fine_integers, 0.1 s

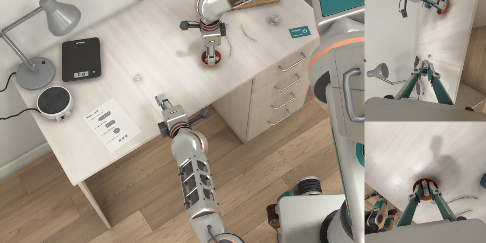R 432 -647 26, 0 -1 -100, 8 -100 1, 25. L 591 -390 151, 31 -85 -43, -15 40 -90, 15. Camera 469 386 1372, 5 -50 -87, -100 2 -6
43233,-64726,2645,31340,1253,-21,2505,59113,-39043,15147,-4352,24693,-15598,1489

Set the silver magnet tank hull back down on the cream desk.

43238,-64700,2684,31363,1242,4,2971,59127,-39020,15245,-4345,24696,-15584,25
